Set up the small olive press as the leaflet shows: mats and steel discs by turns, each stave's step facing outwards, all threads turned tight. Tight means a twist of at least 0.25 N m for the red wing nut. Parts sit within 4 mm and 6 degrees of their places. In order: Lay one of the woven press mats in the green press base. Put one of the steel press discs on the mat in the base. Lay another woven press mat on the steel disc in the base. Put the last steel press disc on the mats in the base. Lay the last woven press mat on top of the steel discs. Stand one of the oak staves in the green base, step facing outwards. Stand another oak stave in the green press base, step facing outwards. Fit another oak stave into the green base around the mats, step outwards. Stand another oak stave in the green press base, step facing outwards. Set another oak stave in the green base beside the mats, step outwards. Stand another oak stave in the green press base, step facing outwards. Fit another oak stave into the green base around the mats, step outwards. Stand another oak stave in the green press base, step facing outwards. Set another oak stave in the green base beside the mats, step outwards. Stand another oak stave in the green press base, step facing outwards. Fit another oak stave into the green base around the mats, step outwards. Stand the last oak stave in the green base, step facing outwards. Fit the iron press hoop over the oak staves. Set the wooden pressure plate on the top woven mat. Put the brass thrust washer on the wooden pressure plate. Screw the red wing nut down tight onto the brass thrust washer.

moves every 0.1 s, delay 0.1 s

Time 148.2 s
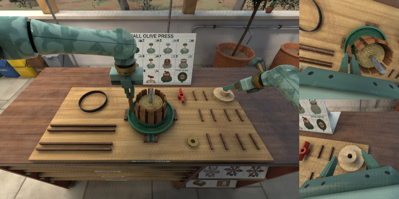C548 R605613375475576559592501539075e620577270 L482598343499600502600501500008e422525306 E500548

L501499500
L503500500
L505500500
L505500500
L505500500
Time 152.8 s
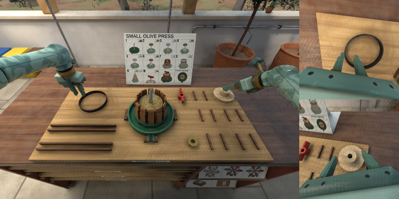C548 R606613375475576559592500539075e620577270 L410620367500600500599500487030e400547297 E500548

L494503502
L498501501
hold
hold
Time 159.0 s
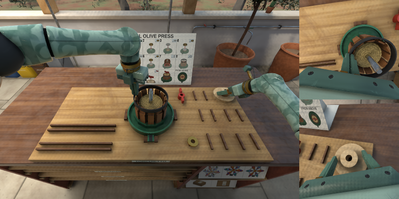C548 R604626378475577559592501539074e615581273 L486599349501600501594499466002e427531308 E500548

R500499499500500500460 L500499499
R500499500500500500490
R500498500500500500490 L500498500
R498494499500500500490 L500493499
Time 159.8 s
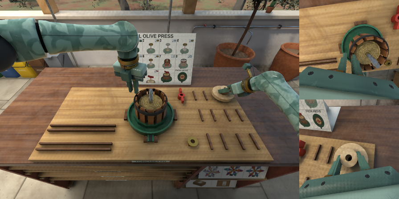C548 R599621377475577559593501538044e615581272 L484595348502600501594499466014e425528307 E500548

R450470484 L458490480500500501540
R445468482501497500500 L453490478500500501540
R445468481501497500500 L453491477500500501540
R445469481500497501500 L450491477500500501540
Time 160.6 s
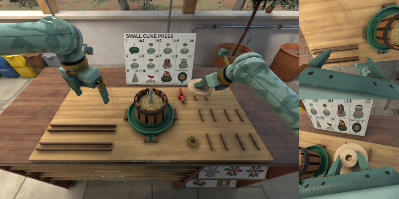C548 R559598363472577558590500543044e615578275 L449588333500600502594500466110e391524289 E500548

R447466482500497501500 L484498492
R447468483500497500500e473493529 L493499497
R445471482500497500500
R443477481500497500500
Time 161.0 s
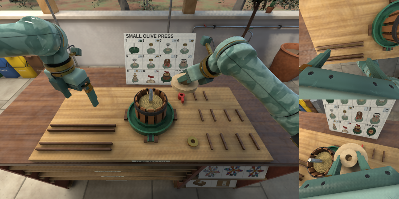C548 R534583354469577557588500547044e606575286 L440587329500600501594501466110e384524283 E500548

R442482481
R448489483500498500500
R455494485
R466497488500499501500
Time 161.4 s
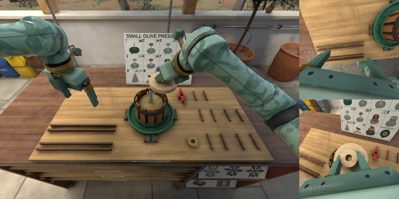C548 R514577348468577556587500549044e591571298 L440587329500600501594501466110e385524283 E500548

R476499491e479502506
R486501494
R493503497
R498503499
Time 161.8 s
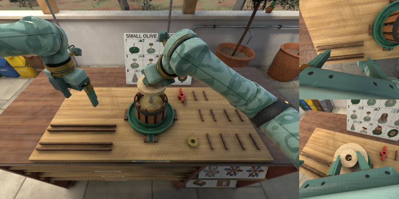C548 R502577344467576556587501550044e582571301 L440587329500600501594501466110e385524283 E500548

R500502499
hold
L500500499
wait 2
R501503499
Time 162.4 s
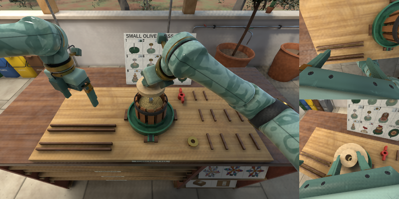C548 R502578344467576556586501550044e582571301 L440587329500600501594501466110e385524283 E500548

R502507499
R501511499
R500512500
R500515500
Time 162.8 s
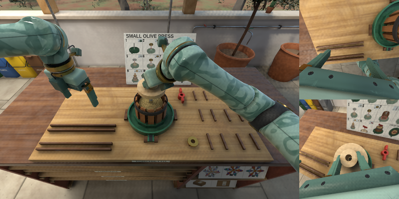C548 R502581344467576556586501550044e583573300 L440587329500600501594501466110e385524283 E500548

R500519499
R501522499
R501524499
R501525499
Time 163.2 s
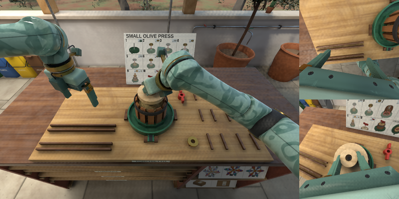C548 R502589344467576556586501550044e583579297 L440587329500600501594501466110e385524283 E500548

R501524499
R501517499
R501510499500501500518
R501504499
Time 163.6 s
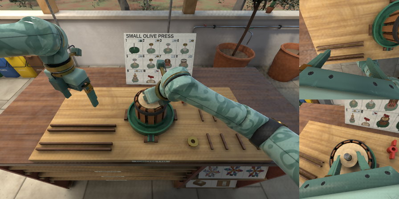C548 R502599344467576556586501550044e584584293 L440587329500600501594501466110e385524283 E500548

hold
hold
hold
hold
R503491494
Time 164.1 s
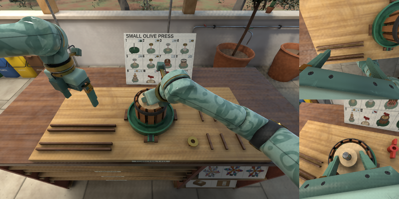C548 R502600344467576556587501550062e585585292 L440587329500600501594501466110e385524283 E500548

R508484486500499499500
R517485477497496498500
R525493470493492495504
R534506464486485490500
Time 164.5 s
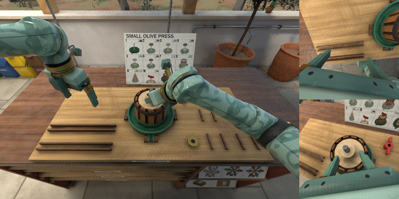C548 R506595339467577554586500552062e588582293 L440587329500600501594501466110e385524283 E500548

R542518460481478485500
R546527461479474481500
R548532464480474479500
R547534467483475478500e519491491
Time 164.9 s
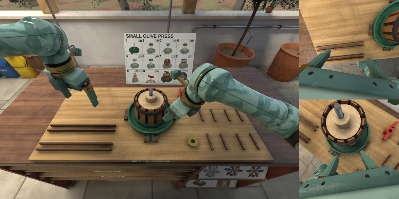C548 R524603322475594522564499576066e602575289 L440587329500600501594501466110e384524283 E500548

R546532470486477479500e514494492
R538526475490484484500e513498490
R530521481494491490500
R521515487
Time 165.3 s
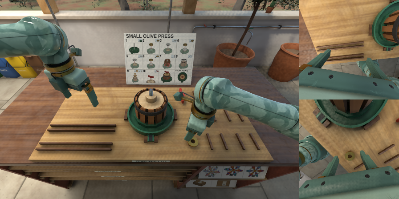C548 R541615310497600502541500591066e610573285 L440587329500600501594501466110e385524283 E500548

R513510492499498498500
R507506496
R503503498500500500500
hold
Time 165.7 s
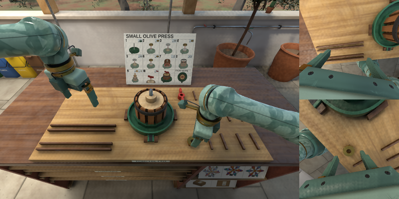C548 R547620308500600500538500592066e613574281 L440587329500600501594501466110e385524283 E500548

R500500499
hold
hold
R499509499
R499518499
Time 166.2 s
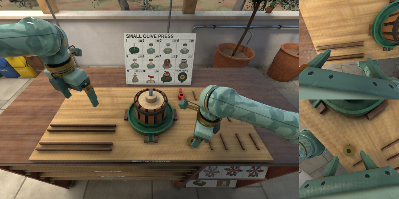C548 R547620308499600500539500592066e614575280 L440587329500600501594501466110e385524283 E500548

R499522499
R499520499
R500514499
R500507500500500500460
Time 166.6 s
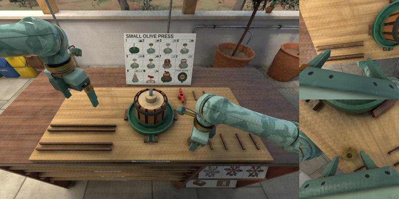C548 R546629307499600500539500592066e613579277 L440587329500600501594501466110e385524283 E500548

R500502500500500500460
R500500500500500500460
R500499500500500500460
hold
R499494500
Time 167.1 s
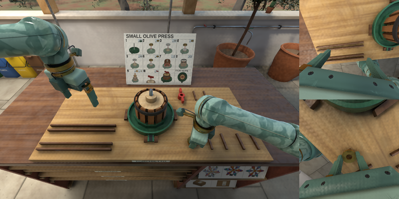C548 R546630307499600500539501592040e612581277 L440587329500600501594501466110e385524283 E500548

R497488501
R491480507
R483472513
R475463519
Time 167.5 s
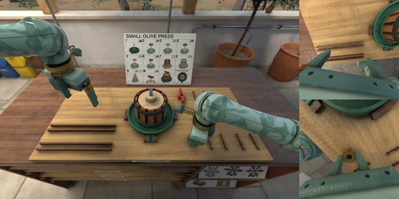C548 R544625309499600500539500592040e611578280 L440587329500600501594501466110e385524283 E500548

R470458522e472476536
R467454524e469472536
R467454524
R467453525
